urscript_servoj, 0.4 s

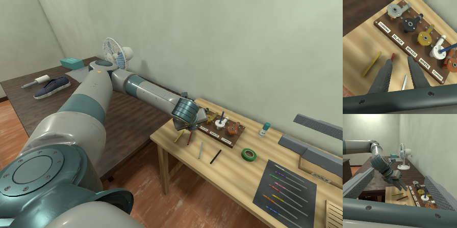R joints 43 39 -29 130 -83 47 -9, 498 -16 346, 14 99 -7, 98 -14 -13, 128. L joints 87 56 -101 137 43 -88 -43, 566 294 98, 57 16 -81, 68 -64 35, 40. Torso joints 667. Camera 119 56 602, 58 49 -65, 65 -76 0
servoj([0.7520, 0.6779, -0.5000, 2.2715, -1.4432, 0.8276, -0.1574]) # right
rq_move(0) # right
servoj([1.5102, 0.9790, -1.7557, 2.3843, 0.7448, -1.5329, -0.7505]) # left
rq_move(176) # left
set_torso([0.667])

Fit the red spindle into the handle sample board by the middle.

servoj([0.7512, 0.6780, -0.5002, 2.2717, -1.4434, 0.8275, -0.1582]) # right
servoj([1.5706, 0.9518, -1.8837, 2.3217, 0.8073, -1.4804, -1.2475]) # left
